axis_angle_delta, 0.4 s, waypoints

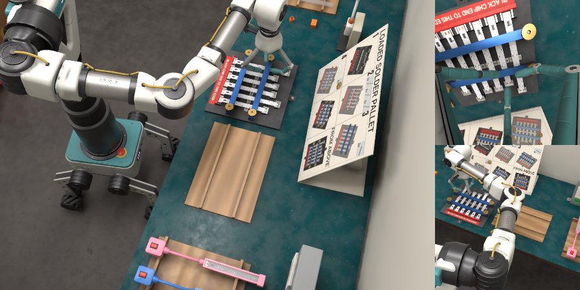R 649 107 37, 0 0 -100, 80 60 1, 35, tips 0 -23 168, 20 12 168, -21 12 168. Base. Camera 674 -792 1253, -10 45 -89, 99 15 -4

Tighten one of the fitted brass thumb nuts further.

position: -1.3 -7.8 0.0; rotation: -0.01 0.00 1.00 54.6; gripper: 3.5; index: 0.0 0.0 0.0; middle: 0.0 0.0 0.0
base: 0.0 0.0 0.0
